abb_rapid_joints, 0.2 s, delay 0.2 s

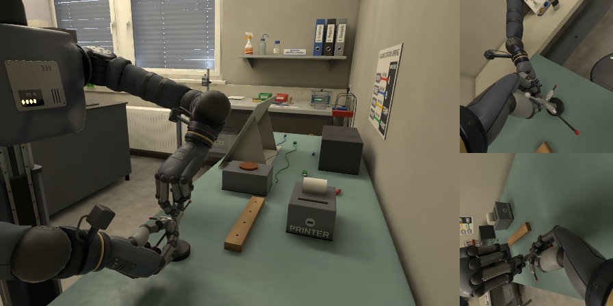R joints 55 47 -84 92 133 -23 51, 532 -44 929, -15 99 0, 70 11 -71, 4, tips 14 36 124, 24 54 125, 6 56 124, -10 43 56, -22 42 51. L joints 68 21 -70 80 95 -74 -49, 526 -9 962, 0 2 -100, 20 98 2, 5, tips 13 -37 124, 24 -59 126, 6 -54 125, -10 -41 56, -22 -41 51. Torso joints 734. Camera 853 -439 1244, -41 86 -29, 90 44 2
T_ROB_R: MoveAbsJ [54.9,46.9,-83.7,91.6,133.4,-22.6,51.4], vmax, fine, tool0;
T_ROB_R: g_MoveTo 3.9;
T_ROB_R: Set_thumb [13.8,36.2,124.2];
T_ROB_R: Set_index [23.5,54.2,125.3];
T_ROB_R: Set_middle [5.5,56.0,124.2];
T_ROB_R: Set_ring [-9.7,43.3,55.5];
T_ROB_R: Set_little [-22.0,41.5,50.8];
T_ROB_L: MoveAbsJ [68.3,20.9,-69.6,80.0,94.6,-73.8,-49.5], vmax, fine, tool0;
T_ROB_L: g_MoveTo 4.6;
T_ROB_L: Set_thumb [13.2,-37.0,124.2];
T_ROB_L: Set_index [24.3,-59.5,126.4];
T_ROB_L: Set_middle [5.9,-53.7,124.9];
T_ROB_L: Set_ring [-9.6,-41.3,56.5];
T_ROB_L: Set_little [-21.7,-41.5,50.9];
Set_torso [734.2];

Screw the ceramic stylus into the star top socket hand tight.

T_ROB_R: MoveAbsJ [54.4,46.8,-83.3,91.0,133.6,-22.9,50.8], vmax, fine, tool0;
T_ROB_R: g_MoveTo 0.0;
T_ROB_R: Set_thumb [14.0,49.3,120.1];
T_ROB_R: Set_index [22.2,47.4,122.3];
T_ROB_R: Set_middle [6.4,52.9,122.6];
T_ROB_R: Set_ring [-9.8,43.5,55.4];
T_ROB_R: Set_little [-21.7,41.5,50.9];
T_ROB_L: MoveAbsJ [65.9,27.2,-72.2,99.0,64.6,-63.7,7.7], vmax, fine, tool0;
T_ROB_L: g_MoveTo 11.3;
T_ROB_L: Set_thumb [14.2,-34.0,124.2];
T_ROB_L: Set_index [23.8,-62.5,126.4];
T_ROB_L: Set_middle [6.0,-56.5,124.7];
T_ROB_L: Set_ring [-9.7,-40.9,57.1];
T_ROB_L: Set_little [-21.4,-41.5,50.8];
Set_torso [735.3];
